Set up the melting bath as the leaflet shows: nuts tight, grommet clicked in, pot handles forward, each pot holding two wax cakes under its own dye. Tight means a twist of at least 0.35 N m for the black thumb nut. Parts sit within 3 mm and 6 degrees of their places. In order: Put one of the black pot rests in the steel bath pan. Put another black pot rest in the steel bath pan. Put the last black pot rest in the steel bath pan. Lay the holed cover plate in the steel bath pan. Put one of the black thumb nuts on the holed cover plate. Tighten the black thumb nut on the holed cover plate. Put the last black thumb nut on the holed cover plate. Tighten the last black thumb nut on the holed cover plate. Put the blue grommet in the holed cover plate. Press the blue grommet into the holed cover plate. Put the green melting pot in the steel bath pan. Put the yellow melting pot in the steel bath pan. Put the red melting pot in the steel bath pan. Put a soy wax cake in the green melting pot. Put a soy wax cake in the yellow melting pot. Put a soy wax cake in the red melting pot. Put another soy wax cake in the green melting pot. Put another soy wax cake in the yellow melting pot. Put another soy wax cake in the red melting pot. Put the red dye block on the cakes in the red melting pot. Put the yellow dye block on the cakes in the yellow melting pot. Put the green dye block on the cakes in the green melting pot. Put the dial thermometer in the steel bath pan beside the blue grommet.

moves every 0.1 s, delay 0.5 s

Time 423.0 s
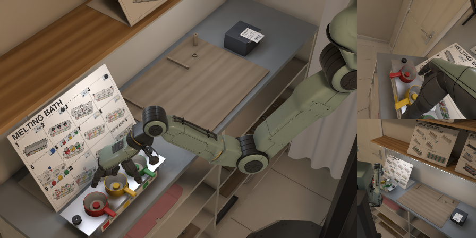C547 R448828492498600496400498492083t519487647i520625648m508552590r487548580e552815509

R499502491499504501500
R500501498
hold
hold
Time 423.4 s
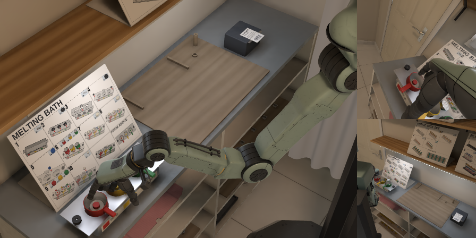C547 R446829477494600493401496516083t519487647i520625648m508552590r487548580e553815501

hold
hold
hold
R500500500
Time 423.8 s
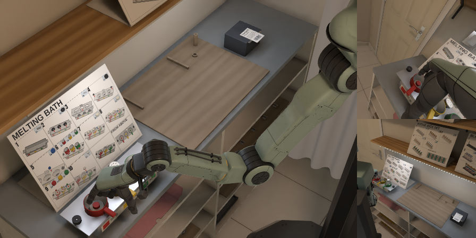C547 R445830474493599493403495522083t519487647i520625648m508552590r487548580e553815497

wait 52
R500508500
R500515500
R501517500
R500515501
R501513501
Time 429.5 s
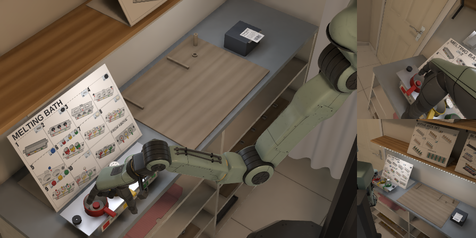C547 R445830474493599493403495522083t519487647i520625648m508552590r487548580e553815498

R500509500
R500507500
R500507500
R501504501
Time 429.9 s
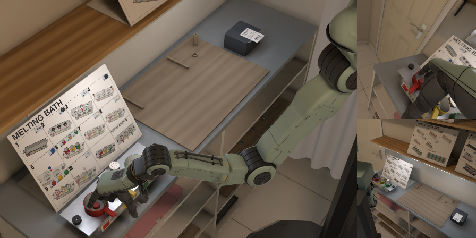C547 R446836474493599493403495522083t519487647i520625648m508552590r487548580e555816498

R501501502
R501500502
R502500502
R501498501
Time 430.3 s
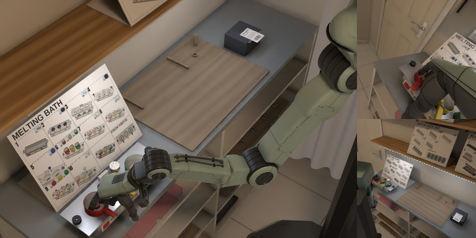C547 R446840474493599493403495522083t519487647i520625648m508552590r487548580e556817499

R500495500
R500492499
R500492499
R500495500
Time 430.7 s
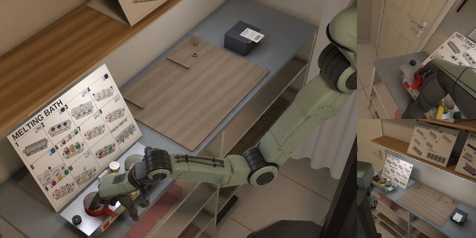C547 R446841475493599493403494522083t519487647i520625648m508552590r487548580e557817499

R500498500
hold
hold
hold
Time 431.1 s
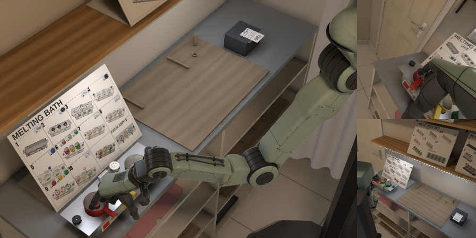C547 R446838474493599493403494522083t519487647i520625648m508552590r487548580e557817499

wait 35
R500503500
R501506500
R501508499
R501507499
R501504501
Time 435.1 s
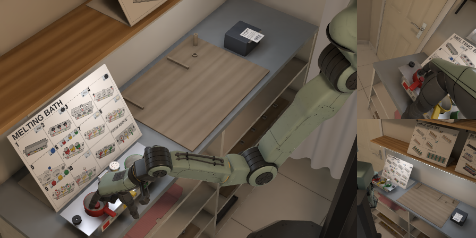C547 R446837474493599493403495522083t519487647i520625648m508552590r487548580e556817499

R502501503
R501496503
R500492501
R501490502502500500500
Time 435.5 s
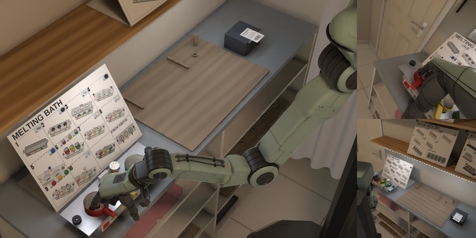C547 R446840474493599493403495522083t519487647i520625648m508552590r487548580e557817499

R503492505503500499500
R505496508505500499500
R505500510506501499500
R504505507504501499500
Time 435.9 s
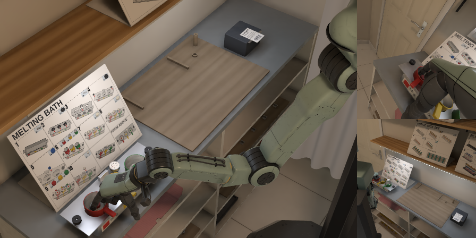C547 R447840475493599493403494522083t519487647i520625648m508552590r487548580e558818499

R501507502502500499500
R499505499
R499502497
R499502497
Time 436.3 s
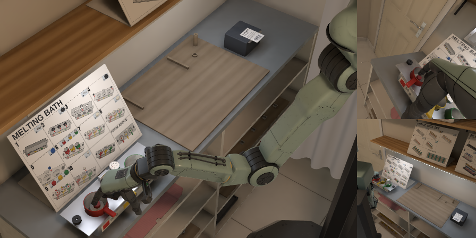C547 R448837478494600498403494522083t519487647i520625648m508552590r487548580e557817499

R499500497
R499494498
R499486500i501499501
R498476503500501500500
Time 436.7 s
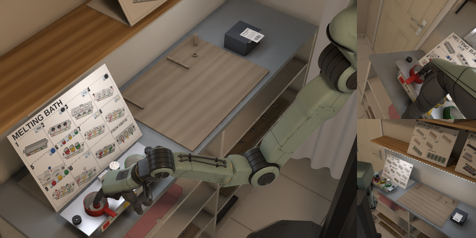C547 R449839479494600501403494522083t519487647i519625648m508552590r487548580e558818499

R497471508500503500500
R491480520500508501500
R485492531500513501500
R483498535501516501500
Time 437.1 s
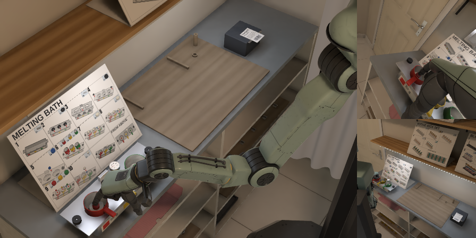C547 R449837478495600501403494522083t519487647i519625648m508552590r487548580e557817498

R483499536501516502500
R484499535501516502500
R485500533501515502500
R488500525502512502500
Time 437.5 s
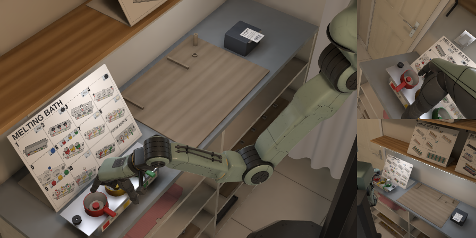C547 R446828484494600502405493531082t519487647i520623649m508552590r487548580e553814498

R491500518502508501500
R496500508
R499499502500501501500
hold
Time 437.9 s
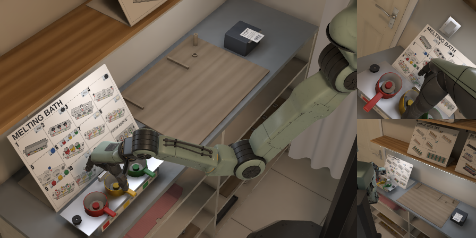C547 R439827500492600504416491553081t519487647i520623649m508552590r487548580e547811501

hold
hold
hold
hold
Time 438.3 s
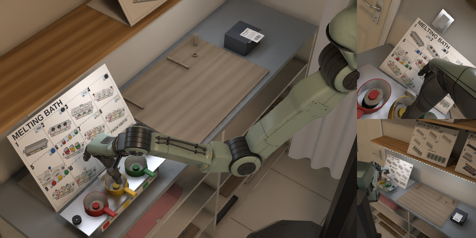C547 R436827507492599506421490561081t519487647i520623649m508552590r487548580e544809502

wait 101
R508500511
R517500524
R525500535
R530499540
R532500542
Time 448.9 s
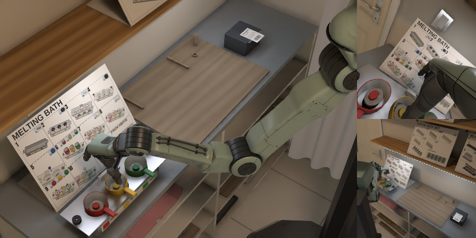C547 R436827507491599506421489561081t519487647i520623649m508552590r487548580e544809502

R531500542
R531500542
R530500540
R524500533
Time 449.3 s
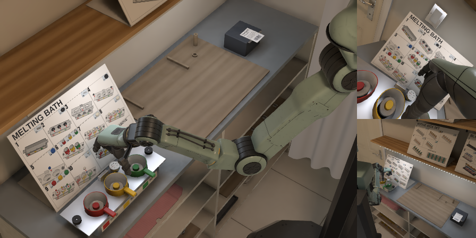C547 R444827518491599506421489561081t519487647i520623649m508552590r487548580e550814507

R516499523
R508500512
hold
R500500500
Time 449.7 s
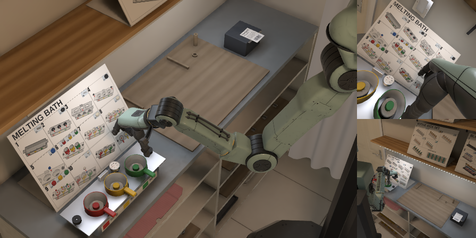C547 R458827536491599506421489561081t519487647i520623649m508552590r487548580e561820514

hold
hold
hold
hold
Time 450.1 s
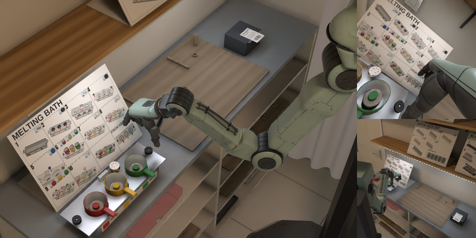C547 R465827544491599506421489561081t519487647i520623649m508552590r487548580e566823518

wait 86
R507494495
R515488489
R521483484
R525480481
R527478480500500499500
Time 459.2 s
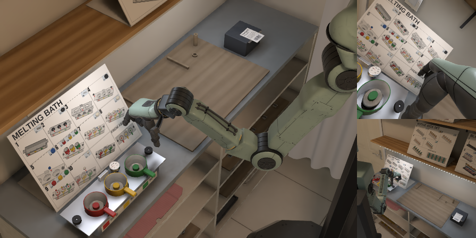C547 R465827544491599506421489561081t519487647i520623649m508552590r487548580e566823518

R525479481
R520484485
R514489489
R507494494
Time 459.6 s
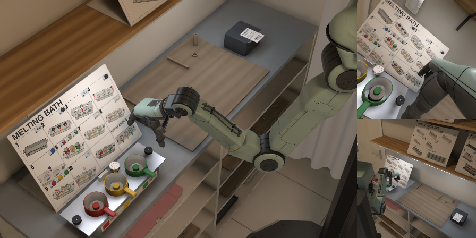C547 R470822540491599506421489561081t519487647i520623649m508552590r487548580e568824517

hold
R500500500
hold
hold
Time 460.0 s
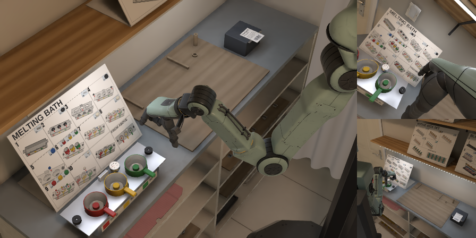C547 R481814532491599507422488561081t519487647i520623649m508552590r487548580e570824514

hold
hold
hold
hold
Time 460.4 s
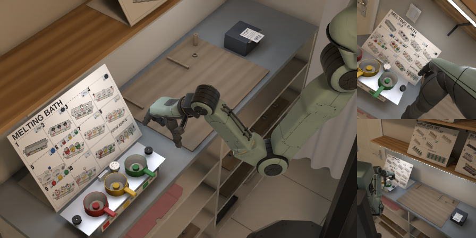C547 R483812530491599506421489561081t519487647i520623649m508552590r487548580e569824513

hold
hold
hold
hold
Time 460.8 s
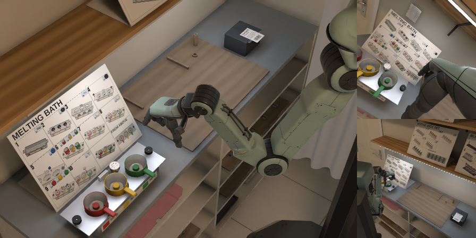C547 R483812530492599506421489561081t519487647i520623649m508552590r487548580e569824513

hold
hold
hold
